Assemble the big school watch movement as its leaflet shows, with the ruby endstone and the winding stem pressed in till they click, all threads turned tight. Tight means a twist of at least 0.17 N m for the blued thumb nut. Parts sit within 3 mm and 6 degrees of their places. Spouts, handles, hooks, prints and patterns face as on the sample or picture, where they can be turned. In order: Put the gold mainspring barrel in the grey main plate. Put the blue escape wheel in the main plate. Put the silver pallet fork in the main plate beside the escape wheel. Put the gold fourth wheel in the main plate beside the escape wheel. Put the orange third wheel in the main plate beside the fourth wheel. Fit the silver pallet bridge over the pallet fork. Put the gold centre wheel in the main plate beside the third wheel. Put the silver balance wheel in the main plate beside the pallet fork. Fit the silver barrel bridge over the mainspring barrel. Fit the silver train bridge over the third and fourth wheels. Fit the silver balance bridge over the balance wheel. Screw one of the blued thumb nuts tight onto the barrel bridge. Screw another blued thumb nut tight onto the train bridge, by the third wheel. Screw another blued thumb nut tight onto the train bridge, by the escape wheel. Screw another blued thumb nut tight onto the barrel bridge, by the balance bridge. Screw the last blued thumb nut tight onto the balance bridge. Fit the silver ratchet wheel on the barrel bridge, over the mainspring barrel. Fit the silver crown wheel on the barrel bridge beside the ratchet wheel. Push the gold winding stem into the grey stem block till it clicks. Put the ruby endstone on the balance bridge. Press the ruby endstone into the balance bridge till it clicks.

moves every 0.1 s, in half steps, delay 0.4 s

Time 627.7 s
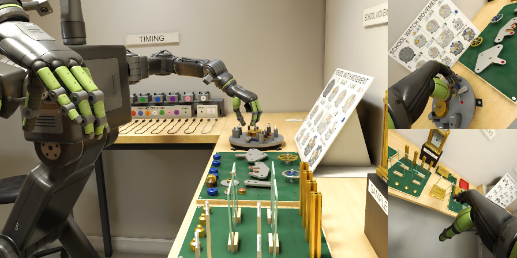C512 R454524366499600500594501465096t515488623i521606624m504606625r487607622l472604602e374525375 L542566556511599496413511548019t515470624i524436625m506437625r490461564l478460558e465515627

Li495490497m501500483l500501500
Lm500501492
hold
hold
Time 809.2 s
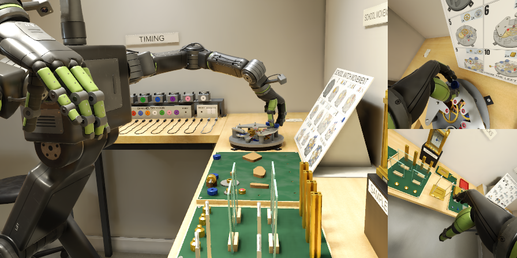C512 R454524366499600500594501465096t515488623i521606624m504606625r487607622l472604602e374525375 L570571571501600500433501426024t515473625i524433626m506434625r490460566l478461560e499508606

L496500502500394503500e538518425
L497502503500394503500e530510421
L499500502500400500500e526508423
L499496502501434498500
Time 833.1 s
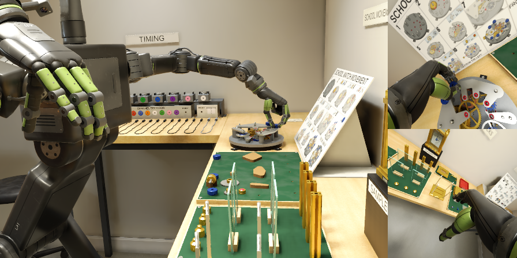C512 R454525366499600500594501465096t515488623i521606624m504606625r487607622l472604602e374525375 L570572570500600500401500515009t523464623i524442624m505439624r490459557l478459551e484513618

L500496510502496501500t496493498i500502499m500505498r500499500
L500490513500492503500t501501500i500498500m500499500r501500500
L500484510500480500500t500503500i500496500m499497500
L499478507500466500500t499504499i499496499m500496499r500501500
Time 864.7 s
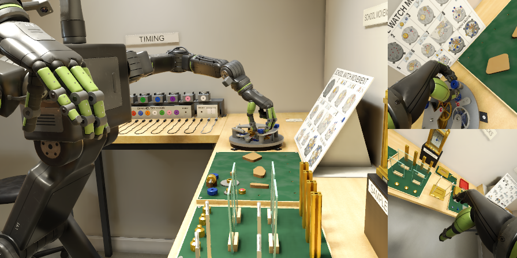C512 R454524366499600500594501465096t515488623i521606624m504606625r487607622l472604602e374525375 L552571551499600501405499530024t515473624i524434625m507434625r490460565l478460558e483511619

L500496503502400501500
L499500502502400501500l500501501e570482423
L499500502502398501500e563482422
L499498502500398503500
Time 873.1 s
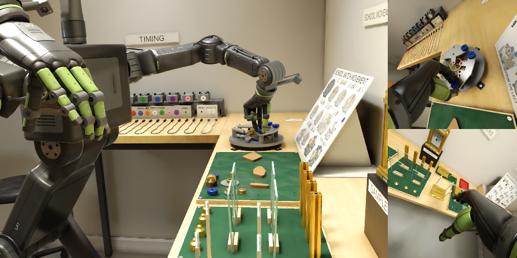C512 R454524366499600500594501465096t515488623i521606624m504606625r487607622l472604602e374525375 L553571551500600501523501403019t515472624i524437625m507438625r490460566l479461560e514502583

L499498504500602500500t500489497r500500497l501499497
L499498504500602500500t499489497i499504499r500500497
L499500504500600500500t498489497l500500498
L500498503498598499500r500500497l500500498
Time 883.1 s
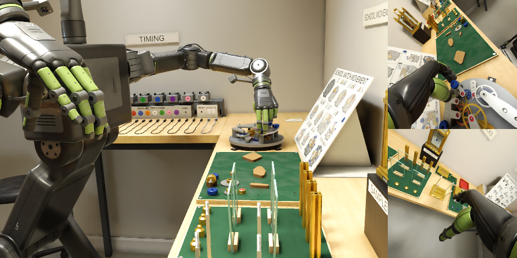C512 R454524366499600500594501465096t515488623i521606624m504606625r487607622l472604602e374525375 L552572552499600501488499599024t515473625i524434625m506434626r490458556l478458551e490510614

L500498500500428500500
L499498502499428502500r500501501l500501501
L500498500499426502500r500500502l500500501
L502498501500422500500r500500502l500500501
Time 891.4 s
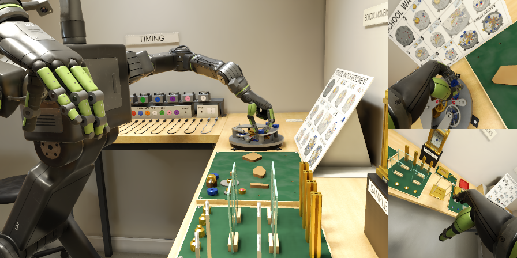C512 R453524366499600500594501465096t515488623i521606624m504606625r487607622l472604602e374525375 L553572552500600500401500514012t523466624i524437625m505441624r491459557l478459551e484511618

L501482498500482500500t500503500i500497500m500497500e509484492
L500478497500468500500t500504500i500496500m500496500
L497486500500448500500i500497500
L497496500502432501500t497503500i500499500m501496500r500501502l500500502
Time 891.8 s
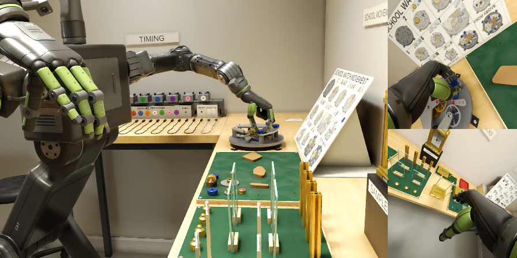C512 R453524366499600500594501465096t515488623i521606624m504606625r487607622l472604602e374525375 L553572552500600500401500513013t523467624i524437625m504441624r490459557l478458551e484510618

L499498502502424501500t494502500m501497500r499500505l501501503
L499500502500422500500t493502500m501497500r499501505l501501506
L499500502500420500500m501498501
L499502502502424501500t497501500r500499504l500500503
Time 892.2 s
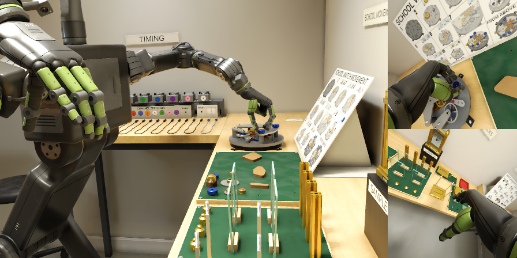C512 R453524366499600500594501465096t515488623i521606624m504606625r487607622l472604602e374525375 L553569551500600500401500489021t524471624i524433625m504437624r491459556l478459551e488507615

L500510500502454501500r500499504l500500502e533490460
L499516502500484500500l500500502
L497512503i499500500
hold
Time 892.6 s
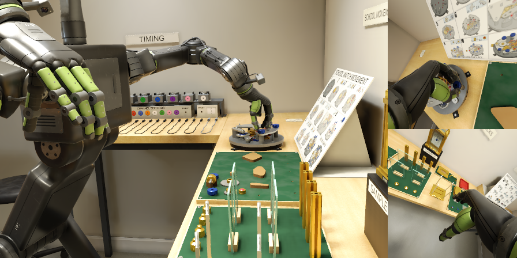C512 R454524366499600500594501465096t515488623i521606624m504606625r487607622l472604602e374525375 L553569551501600500428501431025t517473624i524433625m506433625r490460562l479460557e503503601

Ll500501501
hold
L500498500t499496500i500504500m500505500
hold
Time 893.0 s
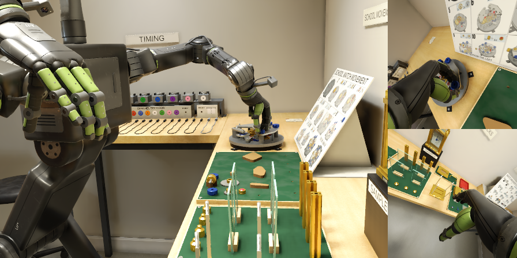C512 R454524366499600500594501465096t515488623i521606624m504606625r487607622l472604602e374525375 L553571551501600500438501421026t516474624i524433625m506433625r490459565l478460559e504503599

L499498502500502500500i500504500m500505500
Lt500501500i500504500m500505500
L499498502500502500500t500501500i501500500m500501500
Lt501489497i499504498m500505497r500500499l501499499
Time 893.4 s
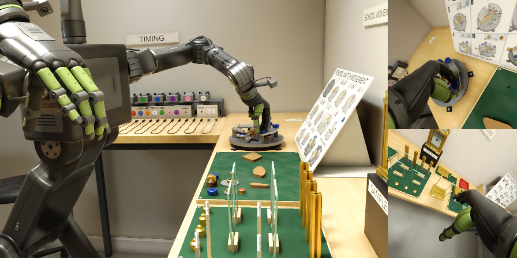C512 R454524366499600500594501465096t515488623i521606624m504606625r487607622l472604602e374525375 L553571551501600500438501422022t515472624i523435625m506435625r490459566l478461560e505503599

L499498502500504500500t502477493i498510497m500510495r500500497l501500497
L497500500500512500500t503470488i498514495m499514493
L499502502500526500500r500500497l501500497
L499502502500552500500t503472489i498514495m499515494r500500497l501499497
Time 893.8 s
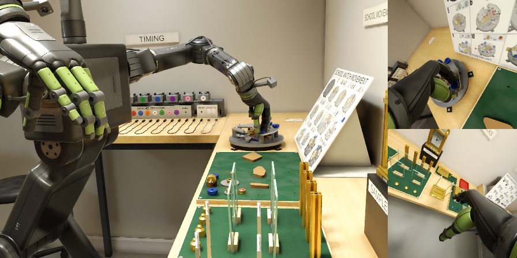C512 R454524366499600500594501465096t515488623i521606624m504606625r487607622l472604602e374525375 L553571551501600500437501422018t515471624i524437625m506438625r490459565l478461560e504503599

L500500503498574499500t502472489m500514494
L500500503498582499500i497515494r500500497l500500498
L500500500498584499500t496472488m501511494l500500498e439518556
L501500498500582500500t492473488i498516494m501510495r500499497l500500498
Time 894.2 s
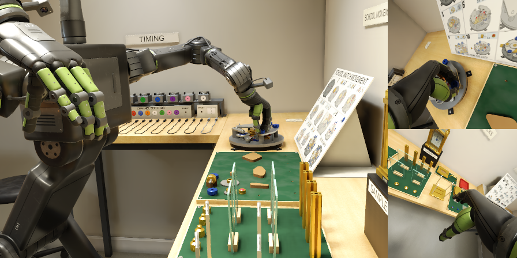C512 R454524366499600500594501465096t515488623i521606624m504606625r487607622l472604602e374525375 L553572551500600501426501433014t517468624i524438625m505440624r490459562l479461556e503503601

L503500497498576499500
L501498496498548499500t490474489i498518494m500508496l500499498
Lt488474489r499499498
hold
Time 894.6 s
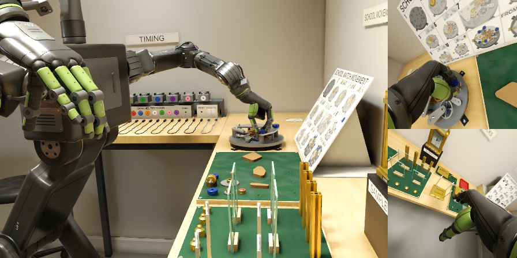C512 R453524366499600500594501465096t515488623i521606624m504606625r487607622l472604602e374525375 L553572552500600501400500493012t523467623i523436625m505443624r490459559l479460553e488508615

Lt487474489r499499499l500499499
Lt494481493i497513496m501506497
L500496497t496493498i499504499m501502499
L500494497500502500500t500501500i500499500m500499500r500501500l500501501
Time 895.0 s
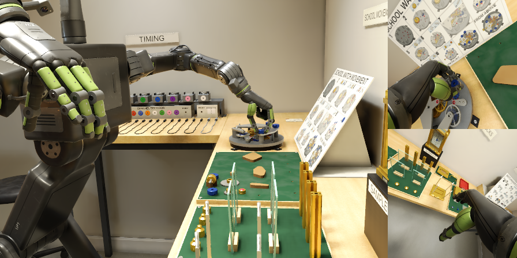C512 R454524366499600500594501465096t515488623i521606624m504606625r487607622l472604602e374525376 L553572552500600500401500514011t524467623i525437625m504443624r490458556l478459551e484510618

Lt499503500i500497500m500497500
L499490494t499504500i500496500m500496500
L498482496m500497500
L498474499i500499500
L499472502t499500500m500498500r500500501
L499474502t495501501m501496501r500500503l501500503
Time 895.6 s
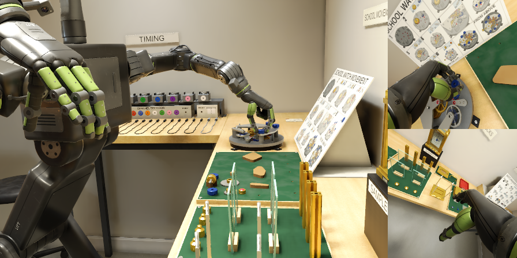C512 R454524366499600500594501465096t515488623i521606624m504606625r487607622l472604602e374525375 L553572552500600500401500515017t525470623i525435626m504441624r490459556l478460552e484510618

L497484503t493501501i499501500m501496501r500501503l501501503
L499494502t493501501m501497501r500501506l501501506
Li499500500
Lm501499500r500501503
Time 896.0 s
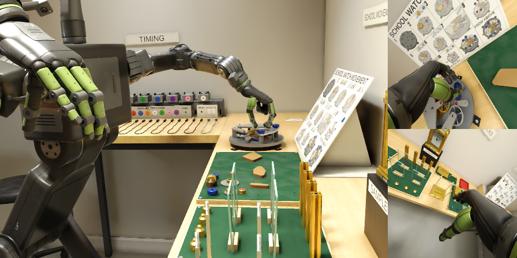C512 R454524366499600500594501465096t515488623i521606624m504606625r487607622l472604602e374525375 L553566551500600500401500515021t524472623i525433626m505438624r490459557l478460552e484509618

L497498497500498500500t499502500i500498500m501497500r500500502l500500502
L487498481500494500500r500500502
L475496461500488500500t499502500m500498500
L461496440500480500500r500500502e543472466
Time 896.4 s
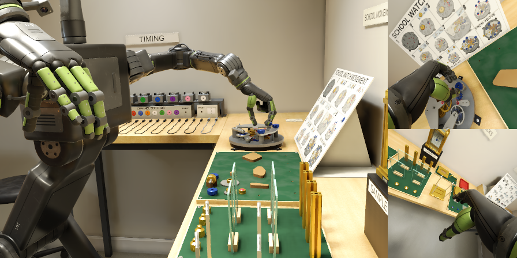C512 R454524366499600500594501465096t515488623i521606624m504606625r487607622l472604602e374525375 L553565551500600500401500515024t516473625i524433626m506434625r490460563l479461558e484509618

L451496424500474500500
L444496413500472500500
L441500408500470500500
L442500407499468502500e582460386
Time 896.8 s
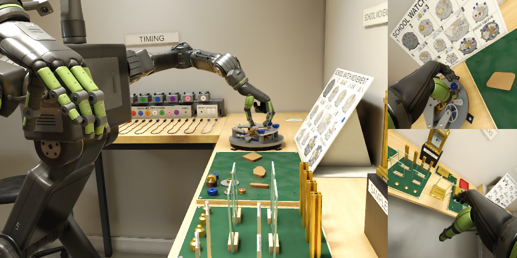C512 R454524366499600500594501465096t515488623i521606624m504606625r487607622l472604602e374525375 L548565543500600500400500506028t515475625i524432626m506431625r490460565l478461559e489506614

L441502408499468502500e575464373
L441504408500468500500e567480361
L441508408500470500500e553488355
L441512408499470502500
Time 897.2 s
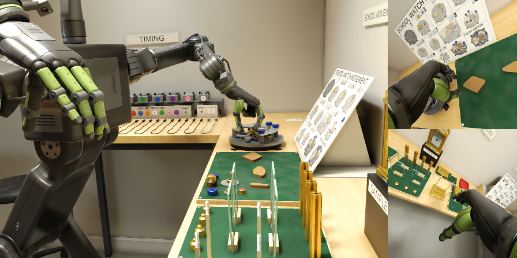C512 R454524366499600500594501465096t515488623i521606624m504606625r487607622l472604602e374525375 L535565524501600500401501484028t515475625i524432626m506431625r490460566l478461559e506498595

L441516411499470502500e523506354
L441520411499470502500e506498350
L442522412499470502500e488486353
L447524419500472500500e479492370
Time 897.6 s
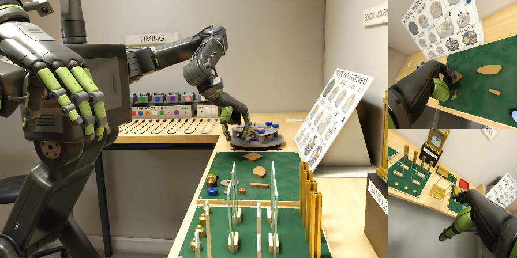C512 R454525365499600500594501465096t515488623i521606624m504606625r487607622l472604602e374525375 L523567503501600500408501461028t515475625i524432626m506431625r490460566l478461559e518495564

L456524431498476499500e478512394
L472526459497486500500
L489526486499494502500
L497516500
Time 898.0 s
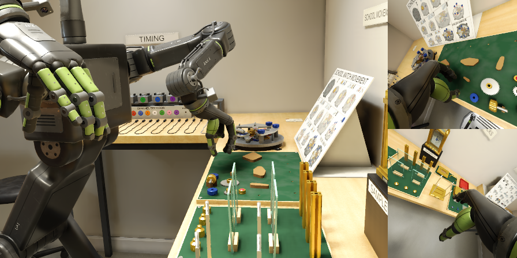C512 R454525365499600500594501465096t515488623i521606624m504606625r487607622l472604602e374525375 L510572484501600500419500442028t515475625i524432626m506431625r490460566l478461559e517494533

hold
hold
L499498502
L499500502
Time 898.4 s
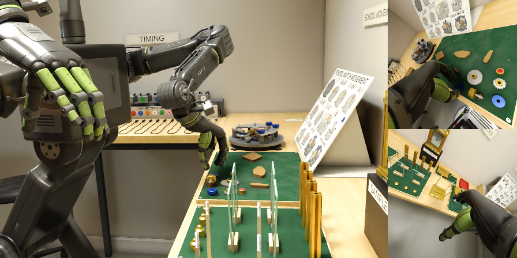C512 R454524366499600500594501465096t515488623i521606624m504606625r487607622l472604602e374524375 L507577478500600500423500436028t515475625i524432626m506431625r490460566l478461559e515498525

L500514503
L500528503
L500530503
L499524504
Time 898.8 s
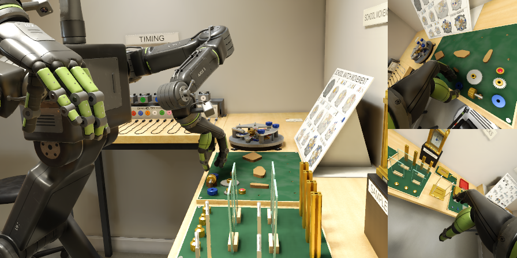C512 R454524366499600500594501465096t515488623i521606624m504606625r487607622l472604602e374525375 L506577478500600500423500436028t515475625i524432626m506431625r490460566l478461559e515498525

hold
L497502503
hold
hold
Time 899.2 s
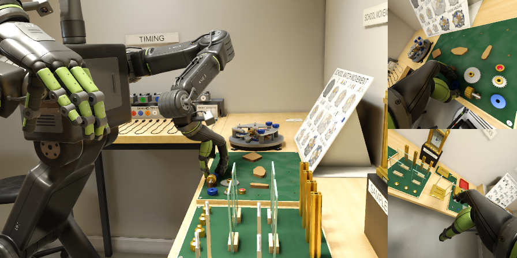C512 R454525366499600500594501465096t515488623i521606624m504606625r487607622l472604602e374524375 L507583478500600500423500436028t515475625i524432626m506431625r490460566l478461559e516501524

Lt500494500i500506500m500505500
hold
Lt500494500i500506500m500505500
Lt500497500i500507500m500505500
Lt500500499i499501499m500505500
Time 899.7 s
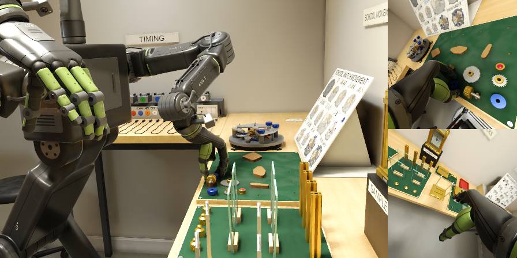C512 R454524366499600500594501465096t515488623i521606624m504606625r487607622l472604602e374525375 L506584478500600499423500436026t515474625i524433626m506432625r490460566l478461559e516503524

Lt500497499i499503499m500501500
Lt501491498i499504499m500501499r500499499
Lt501488498i499505499r500500497l501500497
Lt501491498m500502499
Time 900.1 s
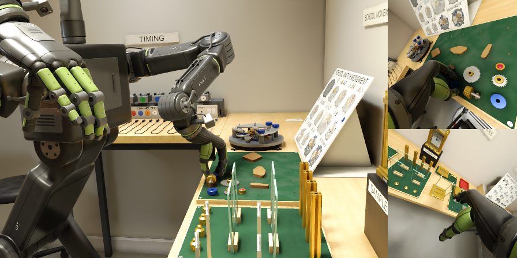C512 R454524366499600500594501465096t515488623i521606624m504606625r487607622l472604602e374525375 L506584478500600499423500436018t515471625i525438626m506438626r490460566l478461559e516502524

Lr500500497
Lr500500497l500500498
L499494502m500503498r500500497l500500498
L499488502r500500497l500499498
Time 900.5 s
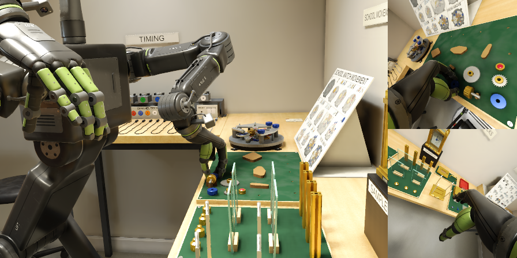C512 R454525366499600500594501465096t515488623i521606624m504606625r487607622l472604602e374525375 L506584478500600499423500436017t515469625i524438626m506437625r490460564l479461558e516502524

L500482503t501492498i499506498r500499498l501499498
L500480503m500503499r500499498
L499480502t501491498l500499498
L499482502r500499498
